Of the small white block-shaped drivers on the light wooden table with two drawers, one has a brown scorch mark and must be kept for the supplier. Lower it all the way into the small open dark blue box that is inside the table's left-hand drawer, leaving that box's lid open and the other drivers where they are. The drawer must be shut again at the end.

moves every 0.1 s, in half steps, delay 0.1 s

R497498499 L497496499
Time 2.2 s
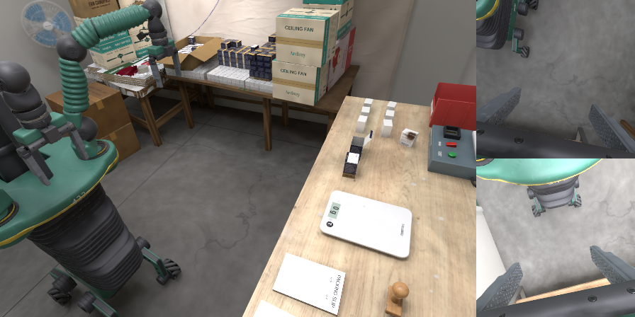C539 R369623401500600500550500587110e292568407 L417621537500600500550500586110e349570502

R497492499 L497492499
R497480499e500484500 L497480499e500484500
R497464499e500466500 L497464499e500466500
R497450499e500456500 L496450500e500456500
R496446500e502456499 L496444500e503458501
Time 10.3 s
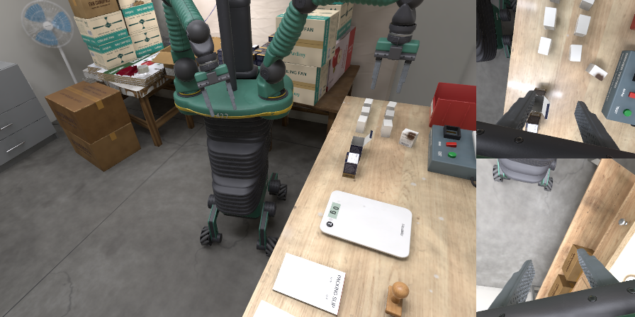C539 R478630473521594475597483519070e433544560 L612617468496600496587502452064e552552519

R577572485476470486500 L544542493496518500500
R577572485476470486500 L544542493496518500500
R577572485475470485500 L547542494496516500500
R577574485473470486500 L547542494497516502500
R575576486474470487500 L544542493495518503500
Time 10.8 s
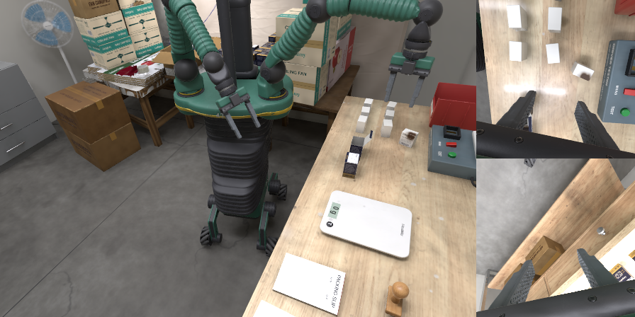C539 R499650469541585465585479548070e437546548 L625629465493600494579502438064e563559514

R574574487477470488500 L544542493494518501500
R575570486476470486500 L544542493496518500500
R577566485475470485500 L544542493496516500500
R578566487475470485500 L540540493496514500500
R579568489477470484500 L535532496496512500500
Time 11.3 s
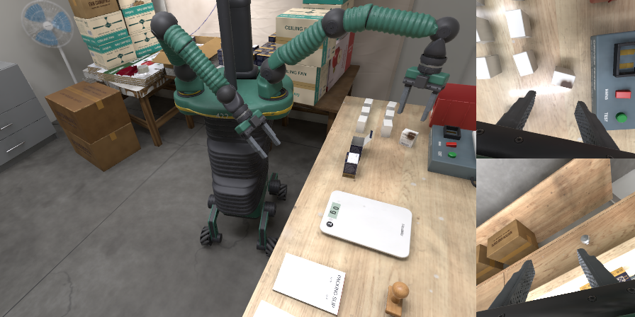C539 R519671465559572463566484573070e430562516 L637641463490599492568501427064e576571510

R580570491477470484500 L521518500497508499500
R577572490475470485500
R574570492476470486500 L499496503
R569566492478472485500
R559556494481476488500 L498496504500500500500
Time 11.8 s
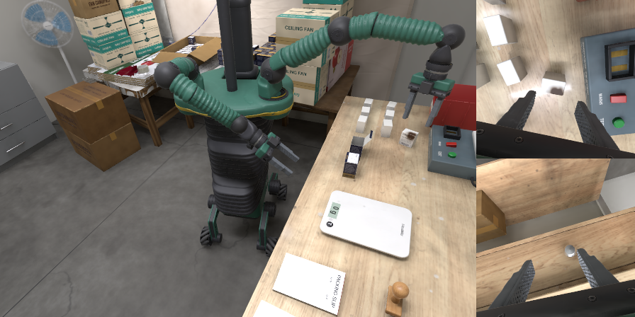C539 R542691462578555469540495592070e429604491 L641645462489599491564500423064e580578509

R542544497486482492500
R522522499
R505506501496498498500
hold
hold
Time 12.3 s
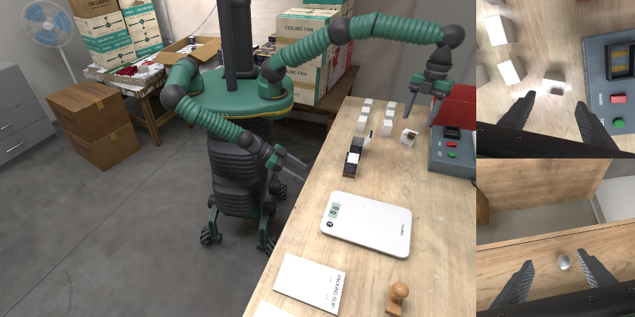C539 R548698462582550472533500595070e429617489 L641645462489599491564500423064e580578509

hold
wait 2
R499494503 L498492504
hold
L498494504
hold
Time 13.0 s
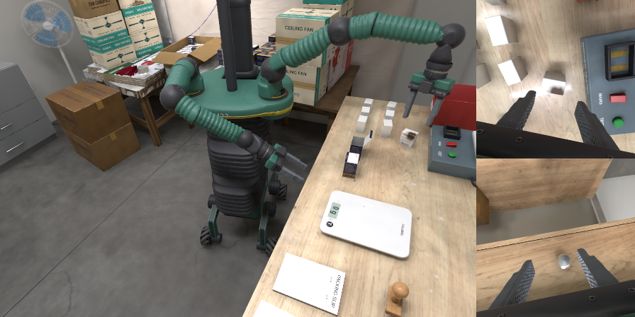C539 R548697462582550472533500595070e429617489 L641645462489599491564500423064e580578509

hold
R527498498500498500488 L496518509500496500494
R554500494500496500500 L495540515500494500500
R567502491 L496550514500494500500
R567504491500498500500 L498546508
R557506490 L496538505500498500500
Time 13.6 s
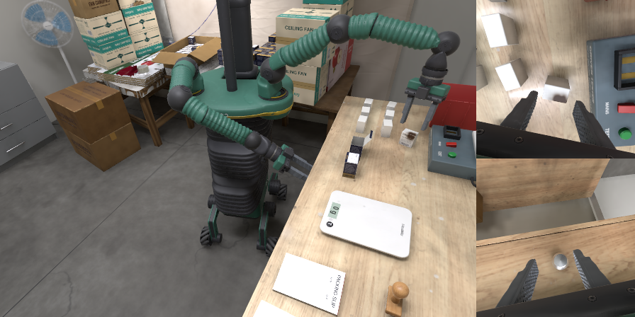C539 R557698460582550474531500595058e438619490 L640652464489599491567500425058e580576510

R545506490 L495530503
R536506491 L497516502
R532506491
R519502496 L498496504
hold
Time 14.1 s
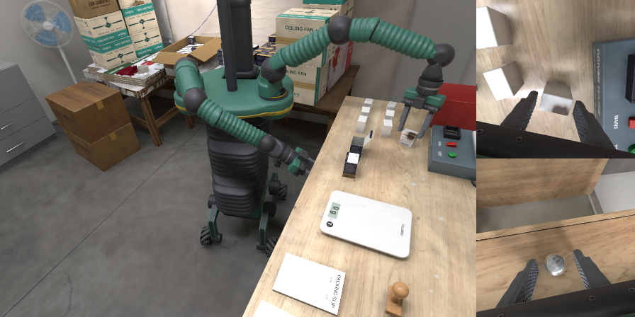C539 R570701457583550474530500595058e449623492 L640659464489599491567501426058e580577509

R498496501
hold
hold
R498496501500500500460 L499496503500500500460
R498496501500500500460 L499496503500500500460
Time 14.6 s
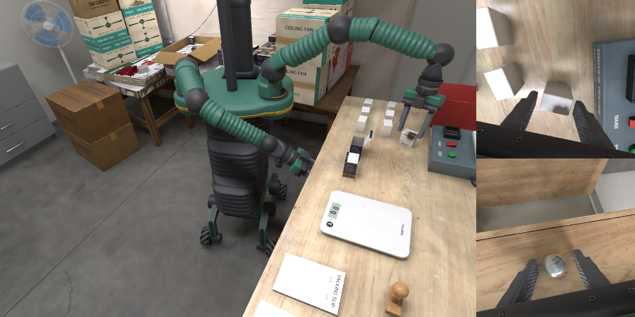C539 R571701457583550474530500595058e450624492 L640659464489599491567500426058e580577510

R498496501499500498460 L498496504500500500460
R499496503499500498460 L497496502499500498460
R499496503500500500490 L497496502499500498490
R499496503500498500490 L498498504500500500490
R487496510500498500490 L499484503500500500490
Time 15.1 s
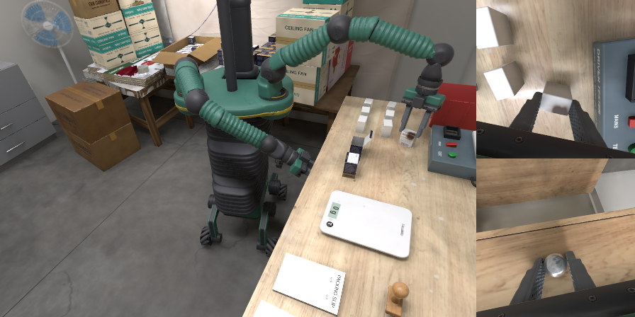C539 R571701457583550474530500595036e450624492 L640659464490599491567500426045e580576510

R467496519 L499458503
R439496535 L486432508
R411496549 L465414520
R395498558501498502500 L448420526499492498500
R392498560 L436446525500480500500
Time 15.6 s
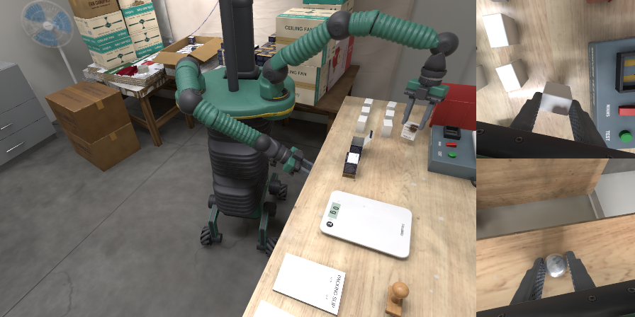C539 R562701461583549473531500595036e441622490 L639649465490599491567500426045e576571512

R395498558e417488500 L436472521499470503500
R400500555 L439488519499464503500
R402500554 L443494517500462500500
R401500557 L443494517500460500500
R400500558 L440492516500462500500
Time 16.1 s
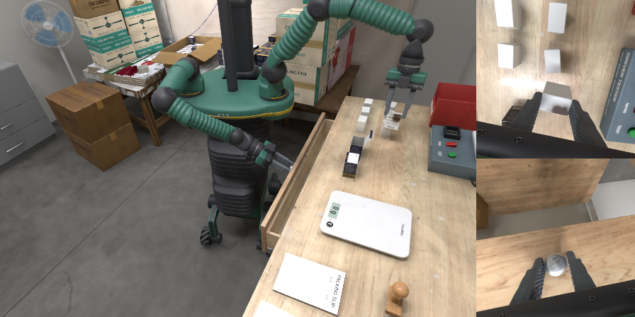C539 R537700474583549472532501595036e418618490 L624642469493599488585500447045e562557518

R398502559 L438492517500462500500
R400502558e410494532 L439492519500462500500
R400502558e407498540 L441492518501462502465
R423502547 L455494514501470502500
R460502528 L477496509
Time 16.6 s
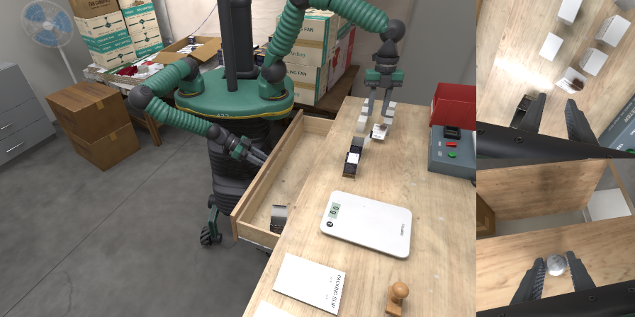C539 R510700488583549472531501595036e391618499 L608642473498599486599500483018e546548525

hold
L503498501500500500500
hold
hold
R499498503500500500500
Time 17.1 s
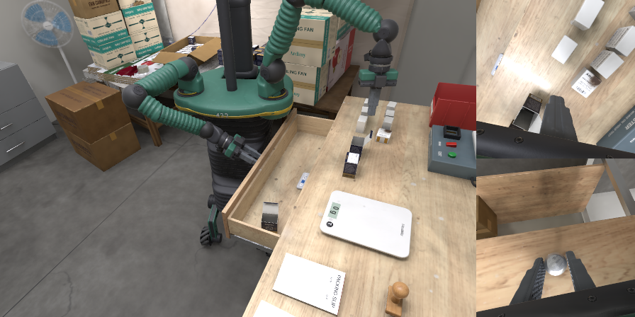C539 R508700489583549472531501595036e391618500 L606642473498599486599500486000e546548525

hold
hold
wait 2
L513506506487508505540
L528516509474518508540
L537520511469522511540
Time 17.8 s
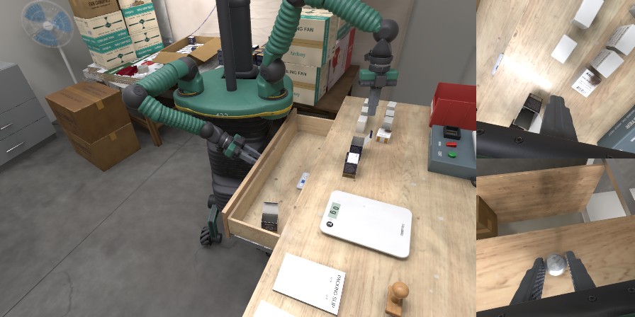C539 R508700489583549472531501595036e391618499 L607642474496598483599501484000e548548525

L536518509468522512540
L536518509468522512533
L536518509468522509500
L534518510468522509500
L534518510468520512500
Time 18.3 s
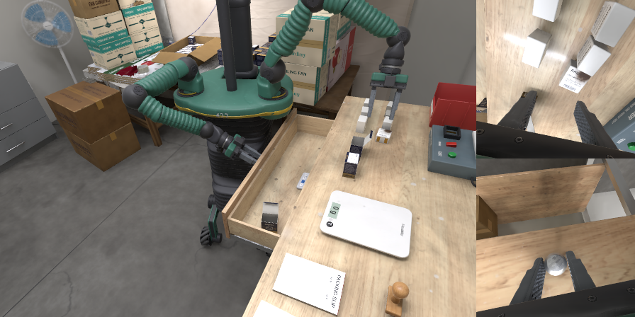C539 R508700489583549472532501595036e391618500 L617648476481589459593503464062e562554527

L533518509468520512500
L531518510471520510500
L518510508481512504500
L505500504492504502500
hold
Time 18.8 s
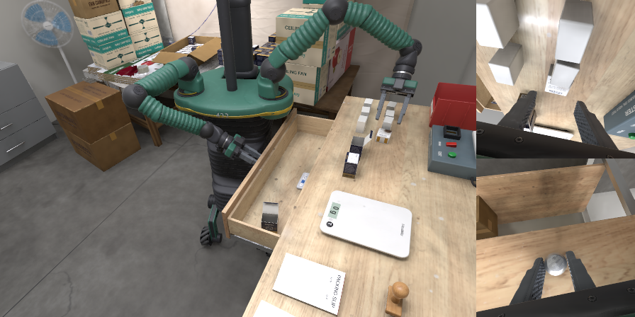C539 R508700489583549472532501595036e391618500 L625654477465574443585500448062e580567531

hold
hold
L495520496
L492542491
L491548489
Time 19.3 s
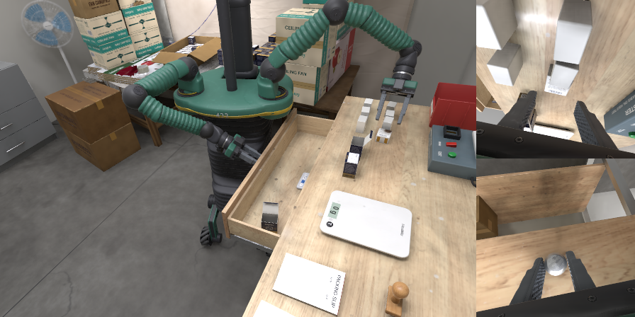C539 R508700489583549472532501595036e391618500 L625655477465574443585500448062e581567531

L491540492
L492534493
L495528496
L497516499
hold
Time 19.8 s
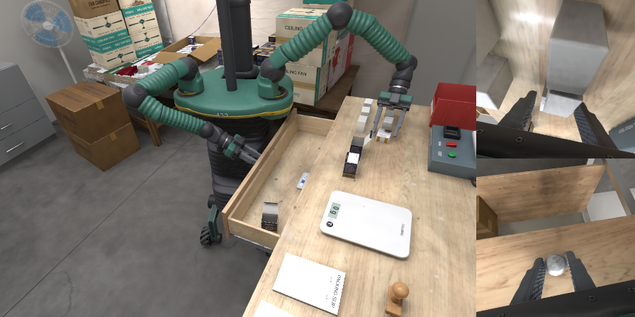C539 R508700489583549472532501595036e391618500 L623667474465574443585500448062e584572529

hold
L497496502500500500460
L498496501500500500460
L499496503500500500460
L499496503499500498460
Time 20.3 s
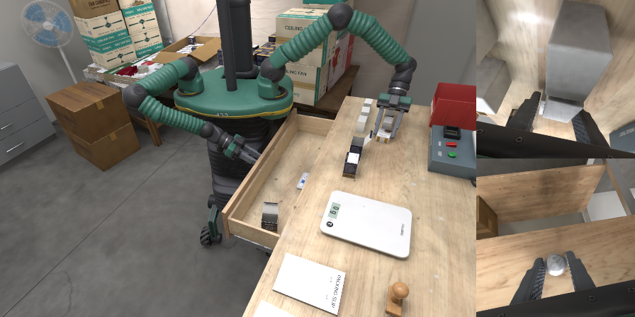C539 R508700489583549472532501595036e391618500 L623667474465574443585500448045e584572529

L498494501502500499490
L496480498509498495490
L495466491517496493490
L495466491525496490500
L499478494531496486500
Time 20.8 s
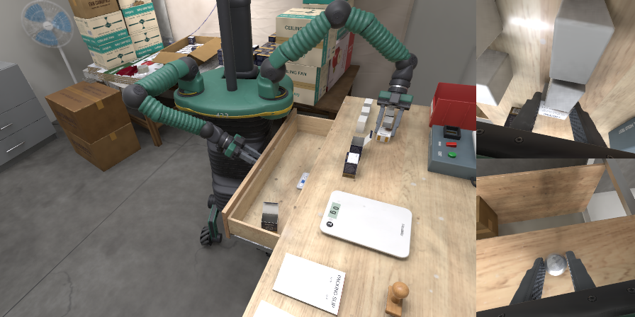C539 R508700489583549472532501595036e391618500 L622664473468578447586501449045e580568527

L501484495533494485500
L503486494535494484500
L502490496535494484500
L504490495535494484500
L502490496536494486500
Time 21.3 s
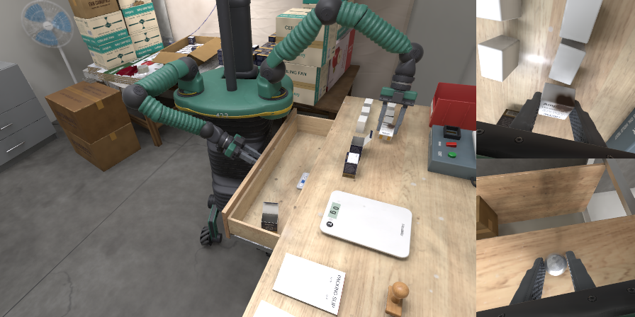C539 R508700489583549472532501595036e391618500 L623660471481594472589505454045e571563518

L504490495536494486500
L502494496535494484500
L503496498535496484500
L504494500537496483500
L504496500537494483500
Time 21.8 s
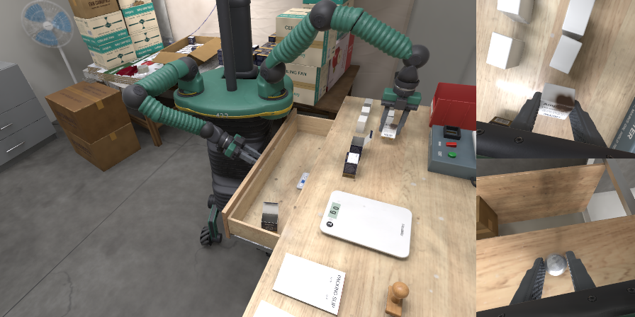C539 R508700489583549472532501595036e391618499 L624659470494600502592506461045e565565506

L504498500535494484500
L505498501536494486500
L506498503536494486500
L506500503535494484500
L506502503535494484500
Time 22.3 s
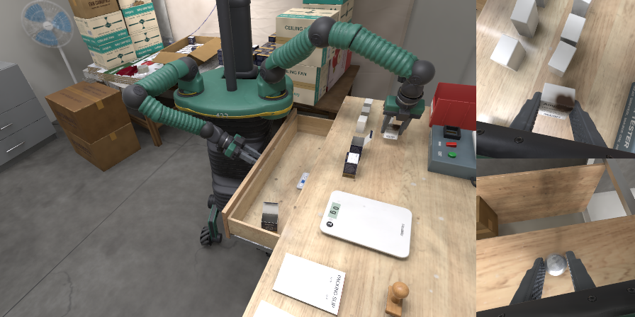C539 R508700489583549472532501595036e391618500 L626659469507593537595505469045e562577490

L505502504535494484500
L506502506535494484500
L505502504536494486500
L506504506532494488500
L505508504528496488500
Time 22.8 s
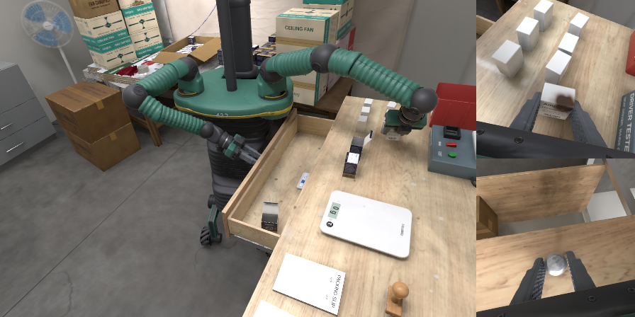C539 R508700489583549472532501595036e391618500 L628660469515574565597501476045e564597479

L503514505517498493500
L499518505
L499510505
L498502504
hold
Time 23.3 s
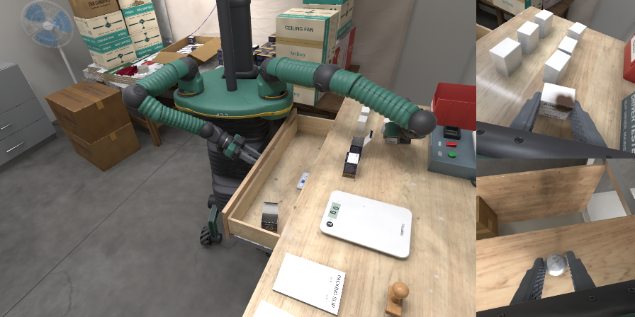C539 R508700489583549472532501595036e391618499 L629664469517567572597500477045e565605478

hold
hold
L498496504500500500515
hold
hold
hold
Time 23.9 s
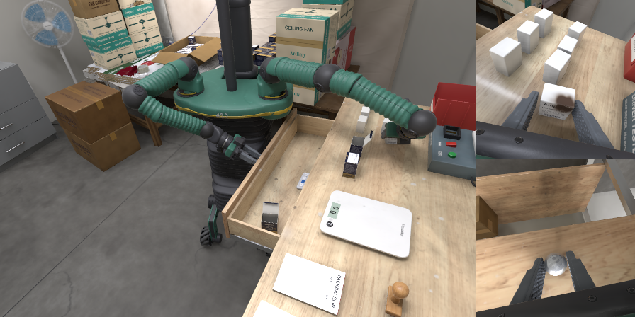C539 R508700489583549472532501595036e391618499 L629664470517567572597500477060e565605478

L499494503492500502500
L500492504477500504500
L499490505466500508500
L498488504461500509500
L498488501461500509500
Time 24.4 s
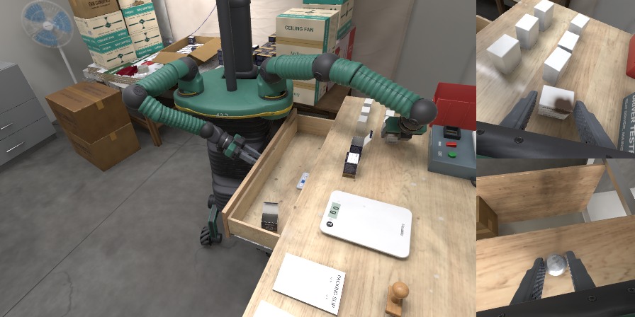C539 R508700489583549472532501595036e391618499 L629664470515577563597500477060e564594481

L498488501461500509500
L498490501462500510500
L499490503464498509500
L499490503463498508500
L498488501461500509500
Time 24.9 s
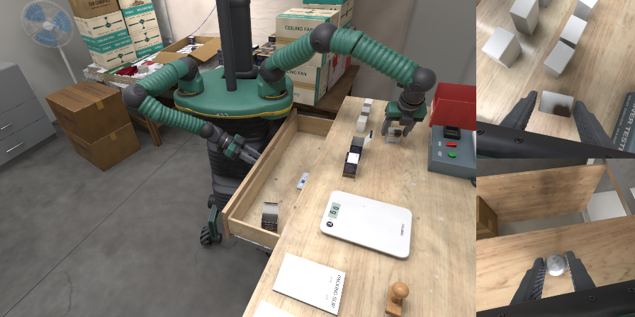C539 R508700489583549472532501595036e391618499 L629662470508594533597500478060e563576492

L498488504461500509500
L498488504462500510500
L499488503462500510500
L499490503461500509500
L499490503471500505500
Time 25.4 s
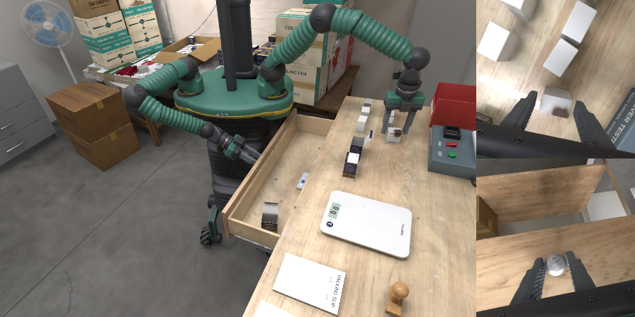C539 R508700489583549472532501595036e391618499 L629660470499600496597500478060e565563509

L499492503486500504500
hold
L498498501498498501500
hold
hold
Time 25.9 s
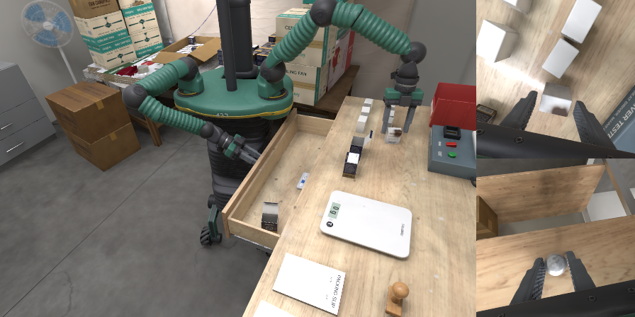C539 R508700489583549472532501595036e391618500 L629659470497599486598500478060e566562512

L498496504500500500460
L499496503500500500460
L499496503500500500460
L499496503500500500460
L497492502500500500490
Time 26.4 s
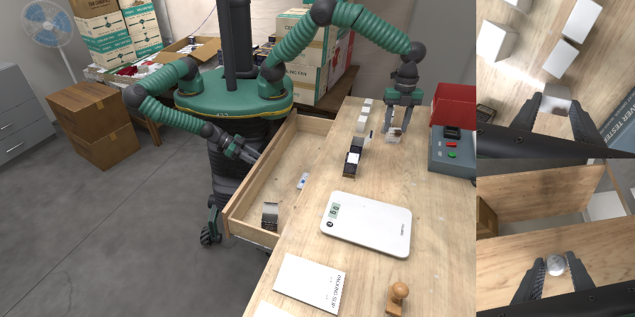C539 R508700489583549472532501595036e391618499 L629659470497599486598500478045e566562512

L497470502500500500490
L495444503499500498490
L481424511
L461420520500500500500
L428442523
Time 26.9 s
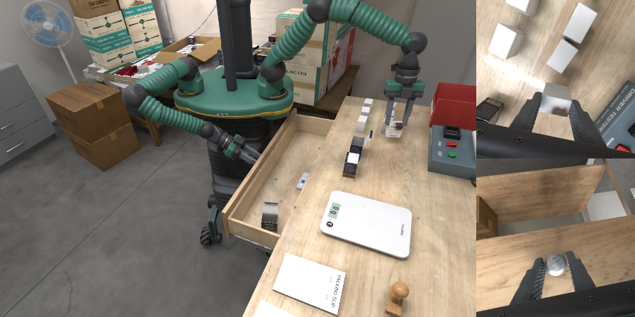C539 R508700489583549472532501595036e391618499 L626648471498599486598499479045e560556516

L402468522
L386486519501500502500
L383494514501498502500
L383500501
L385504488
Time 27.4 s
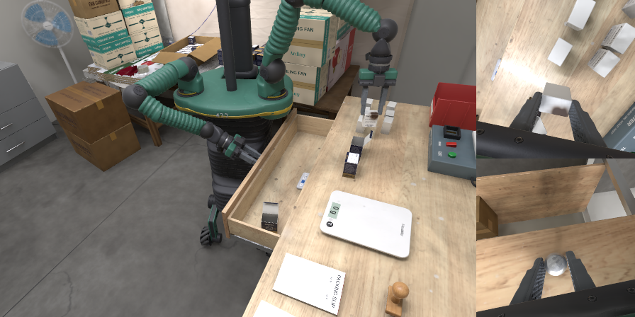C539 R508700489583549472532501595036e391618499 L601642475499599485598498480045e540546529

L390510466
L399514450501498502500
L406516437
L410518432
L409516430
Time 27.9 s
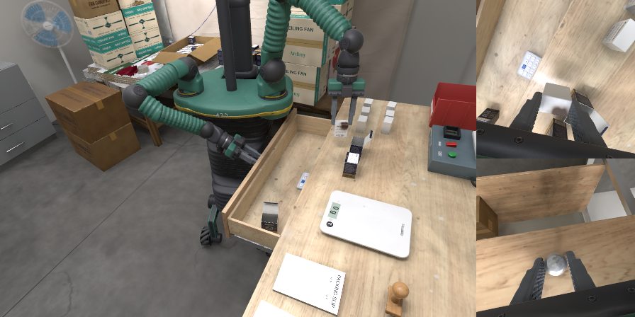C539 R508700489583549472532501595036e391618499 L574646463498599487598499481045e534545529

R499496503 L409516430
L412516431498498501500
L412516431
L411516429
L411516429
